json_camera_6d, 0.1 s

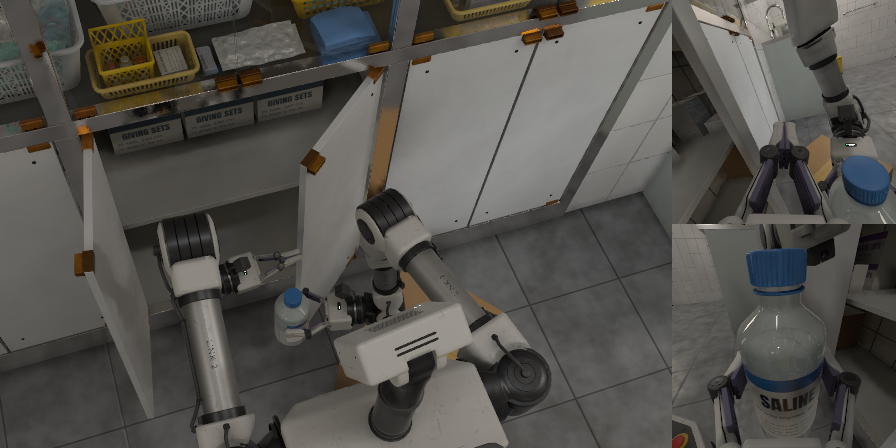R -102 197 1846, -100 8 0, -7 -86 50, 72. L -88 68 1767, 92 -30 24, 34 93 -16, 0. Camera 2257, 6 -50 -86
{"right": {"position": [-0.102, 0.197, 1.846], "rotation": [-0.036, -0.498, -0.866, -0.066, -0.864, 0.500], "gripper": 0.072}, "left": {"position": [-0.088, 0.068, 1.767], "rotation": [0.178, -0.232, -0.956, 0.341, 0.926, -0.161], "gripper": 0.000}}

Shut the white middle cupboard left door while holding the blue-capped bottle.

{"right": {"position": [-0.101, 0.197, 1.845], "rotation": [-0.034, -0.498, -0.866, -0.067, -0.864, 0.499], "gripper": 0.067}, "left": {"position": [-0.050, 0.058, 1.789], "rotation": [0.170, -0.194, -0.966, 0.299, 0.944, -0.137], "gripper": 0.000}}
